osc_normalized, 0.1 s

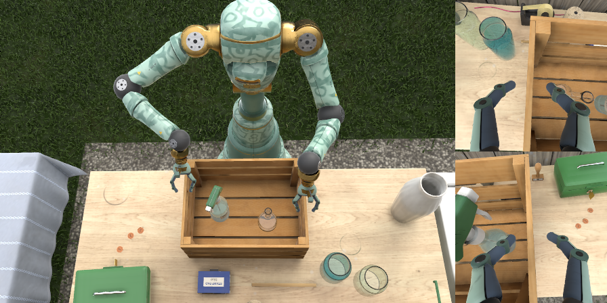R 436 -227 1106, 69 0 -72, 0 -100 0, 36, tips 0 -24 96, 0 24 97. L 504 164 1107, 57 0 -82, 0 -100 0, 36, tips 0 23 97, 0 -23 97. Camera 877 10 2382, -41 -7 -91, -2 100 -7

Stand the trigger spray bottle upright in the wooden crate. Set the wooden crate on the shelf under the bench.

[0.000, 0.002, -0.065, 0.000, 0.000, 0.000, 0.31, 0.000, 0.000, 0.000, 0.000, 0.000, 0.000, 0.001, 0.000, -0.061, 0.000, 0.000, 0.000, 0.36, 0.000, -0.011, -0.003, 0.000, 0.016, -0.003]
